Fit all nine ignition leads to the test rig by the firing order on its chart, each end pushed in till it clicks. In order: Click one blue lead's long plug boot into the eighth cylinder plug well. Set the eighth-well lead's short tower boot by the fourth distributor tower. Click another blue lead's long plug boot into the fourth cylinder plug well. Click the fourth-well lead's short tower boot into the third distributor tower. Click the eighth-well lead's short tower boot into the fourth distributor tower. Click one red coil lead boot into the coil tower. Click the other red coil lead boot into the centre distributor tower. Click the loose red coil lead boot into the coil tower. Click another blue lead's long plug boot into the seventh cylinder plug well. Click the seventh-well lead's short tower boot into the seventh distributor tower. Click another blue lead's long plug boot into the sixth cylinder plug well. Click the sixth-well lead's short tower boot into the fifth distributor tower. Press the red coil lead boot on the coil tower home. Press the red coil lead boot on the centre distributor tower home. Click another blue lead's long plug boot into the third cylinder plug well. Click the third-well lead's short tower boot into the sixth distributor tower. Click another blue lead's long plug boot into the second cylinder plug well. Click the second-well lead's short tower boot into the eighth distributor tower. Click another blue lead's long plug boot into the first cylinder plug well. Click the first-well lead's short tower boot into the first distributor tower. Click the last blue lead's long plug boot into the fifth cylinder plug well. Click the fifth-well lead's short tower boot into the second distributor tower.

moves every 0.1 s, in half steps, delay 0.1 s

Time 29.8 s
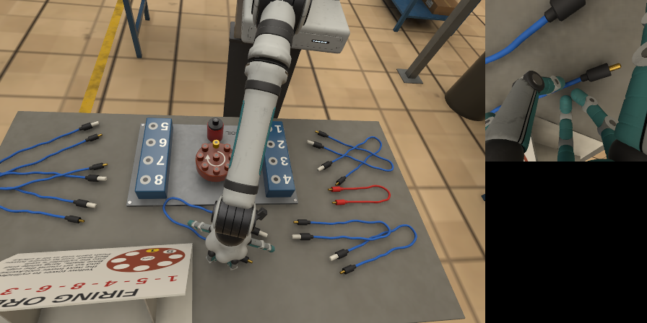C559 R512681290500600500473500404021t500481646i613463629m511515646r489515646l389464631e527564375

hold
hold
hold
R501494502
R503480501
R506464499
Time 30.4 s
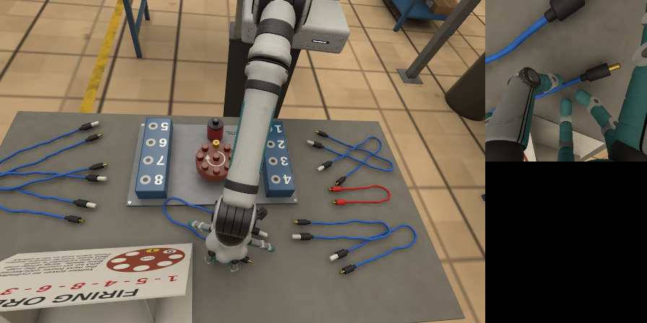C559 R512680289500600500473500404027t500479646i613463629m513517646r487517646l389464631e527563375

R509454500
R510446502
R509426505
R511410513
R513426549
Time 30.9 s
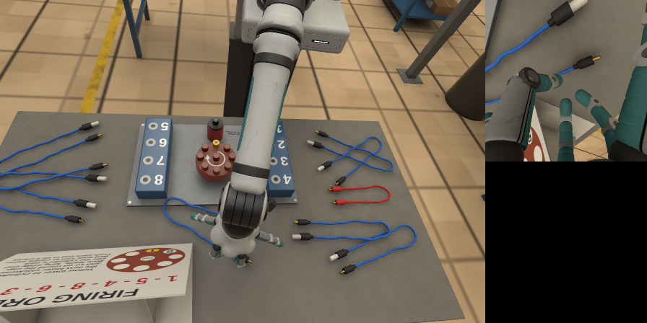C559 R515662290500600500473500404027t500479646i613463629m513517646r487517646l389464631e529550379

R515456584
R513480585
R509492569
R504500540
R501500515
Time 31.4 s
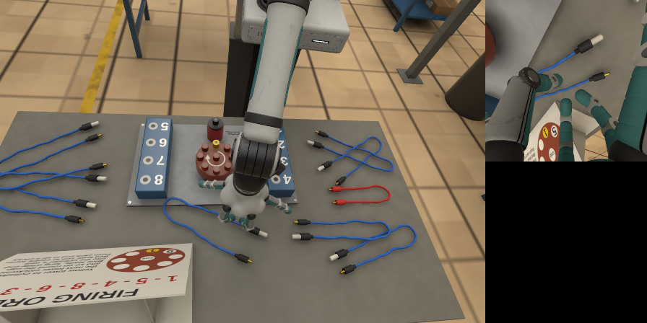C559 R518656308500600500473500404027t500479646i613463629m513517646r487517646l389464631e531532388

hold
hold
hold
B499494500
B496483500
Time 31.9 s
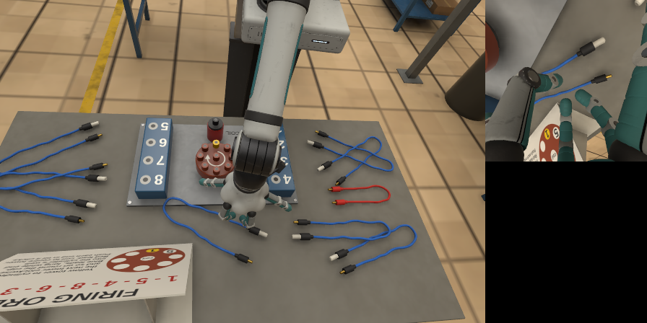C559 R518657308500600500473500404027t500479646i613463629m513517646r487517646l389464631e530531388

B493470500
B490459500
B488451500
B487446500
B487444500
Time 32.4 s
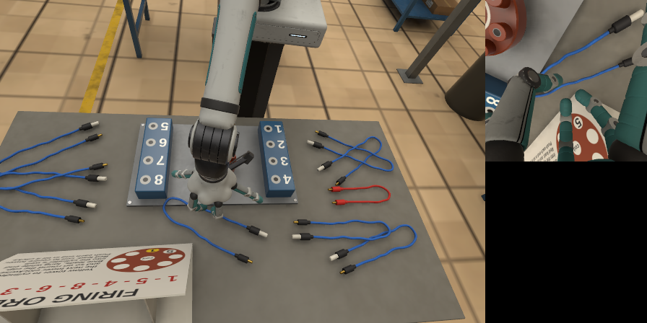C559 R494657315500600500473500404027t500479646i613463629m513517646r487517646l389464631e507531394

B487445500
B488449499
B490457499
B492467500
B495479500
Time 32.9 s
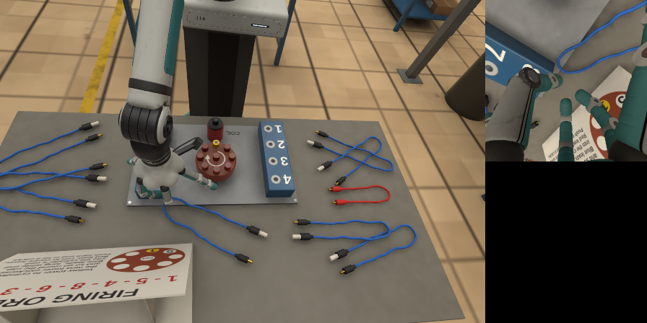C559 R468657321501600500473500404027t500479646i613463629m513517646r487517646l389464631e481531401

hold
hold
hold
hold
hold
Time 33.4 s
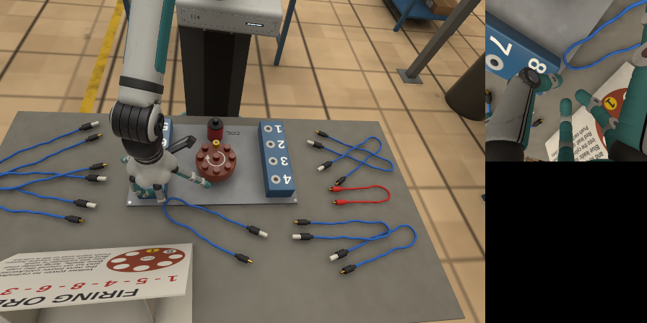C559 R467657321500600500473500404027t500479646i613463629m513517646r487517646l389464631e479531401

hold
hold
hold
R523504498
R551512491500502500500
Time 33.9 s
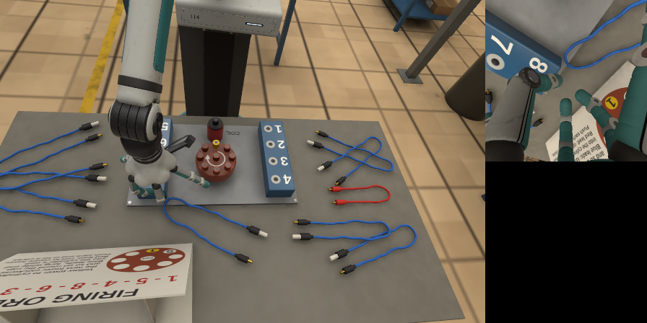C559 R469657321500600500473500404027t500479646i613463629m513517646r487517646l389464631e480532401

R579520484500504500500
R598526481500504500500
R606528479500504500500
R608528479498506501500
R609528478
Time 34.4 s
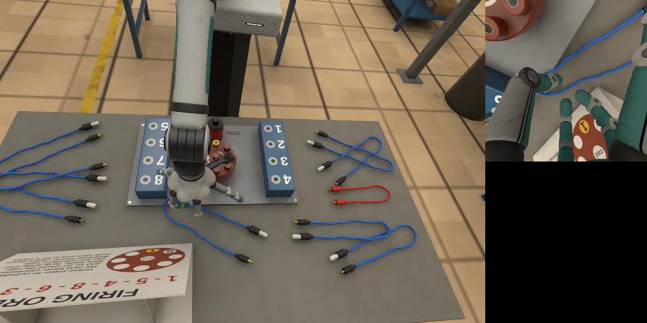C559 R495665315499600500468500405027t500479646i613463629m513517646r487517646l389464631e493539396

R608528480499504498500
R606528479499504498500
R601526479499504498500
R583520484499504498500
R559514489
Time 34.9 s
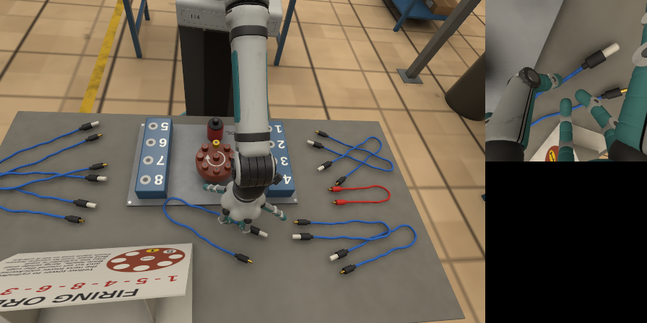C559 R523672309500600501465500406027t500479646i613463629m513517646r487517646l389464631e507551392

R529506495
hold
hold
hold
R509512491500502500500
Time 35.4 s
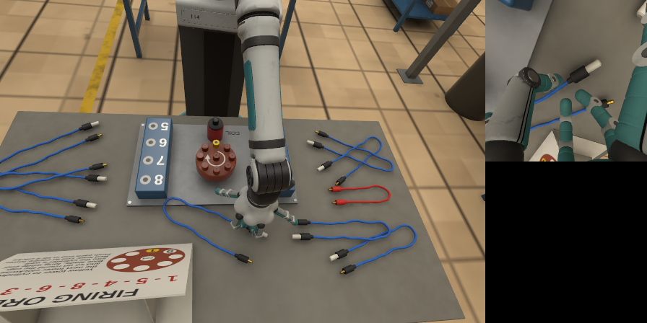C559 R527673308500600500464500407027t500479646i613463629m513517646r487517646l389464631e509553391

R518526482
R517532485500502500500
R511528490
R505526497
R501524502497500499500
